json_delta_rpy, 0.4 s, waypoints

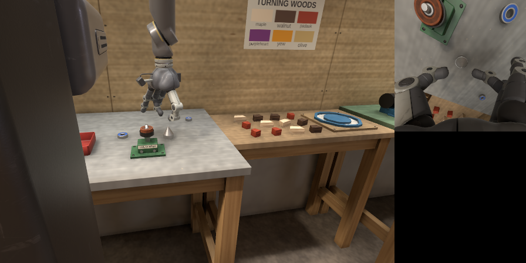R 539 -250 908, 1 0 -100, 92 40 1, 49, tips 0 -37 159, 30 115 165, 0 35 161, -30 114 165. Camera -229 -138 1169, 88 -27 -38, -28 -96 2

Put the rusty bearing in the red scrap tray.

{"arm": {"position": {"x": -69.3, "y": 57.8, "z": 31.5}, "rotation": {"roll": 1.1, "pitch": -0.7, "yaw": 35.0}, "thumb": {"thumb_x": 0.0, "thumb_y": -0.2, "thumb_z": 0.2}, "index": {"index_x": 0.0, "index_y": 10.4, "index_z": -8.3}, "middle": {"middle_x": 0.0, "middle_y": 0.5, "middle_z": -0.1}, "ring": {"ring_x": 0.0, "ring_y": 10.7, "ring_z": -8.6}}}
